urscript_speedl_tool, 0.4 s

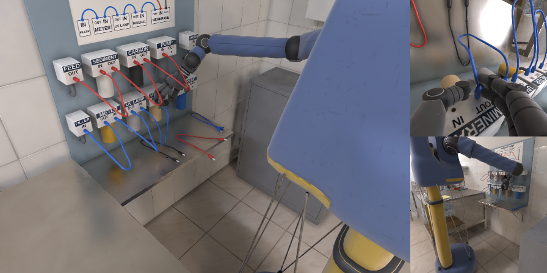R -191 660 1212, -58 78 -23, -51 -57 -64, 3, tips 0 -15 176, 15 6 178, -15 15 177. Base. Camera 1644, 3 57 82, 100 -4 0

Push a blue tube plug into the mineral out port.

speedl(in_tool([-0.011, 0.003, -0.003, 0.03, 0.17, 0.09]), a=5)
rq_move(255)
set_thumb([0.000, -0.004, 0.003])
set_index([0.000, 0.004, 0.000])
set_middle([0.000, 0.002, 0.000])
set_base([0.000, 0.000, 0.000])
